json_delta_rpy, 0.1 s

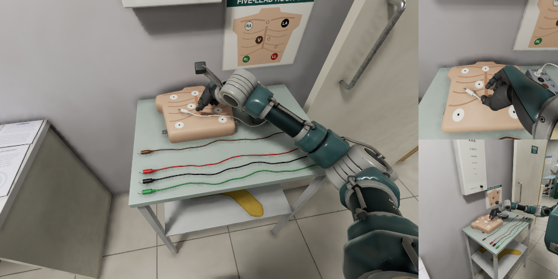R 645 -73 93, 19 54 -82, 94 -33 0, 9, tips 15 30 124, 15 64 126, 6 43 74, -10 40 66, -22 39 60. Base. Head -10 50. Camera 129 -17 528, 63 -11 -77, -17 -99 0

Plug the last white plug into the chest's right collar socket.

{"arm": {"position": {"x": 2.7, "y": 9.6, "z": -0.7}, "rotation": {"roll": 0.2, "pitch": -0.2, "yaw": -0.4}}}
